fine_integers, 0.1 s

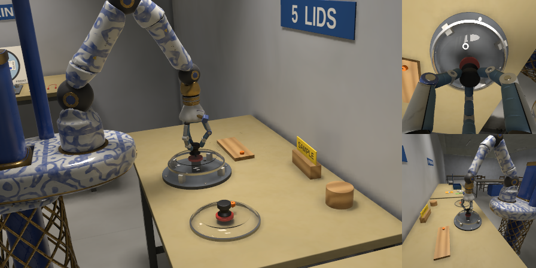R 433 6 115, 0 0 -100, -96 29 0, 33, tips 0 -23 146, 22 13 146, -21 12 146. Base. Camera 77 -1407 667, 25 91 -33, 96 -28 -7
43327,639,11458,18739,-25183,38,3304,0,-2302,14568,2236,1339,14605,-2124,1217,14646,0,0,0

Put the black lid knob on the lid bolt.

43593,528,10435,18732,-25195,42,1805,0,-1135,14102,644,433,13845,-411,381,13910,-15,-7,1
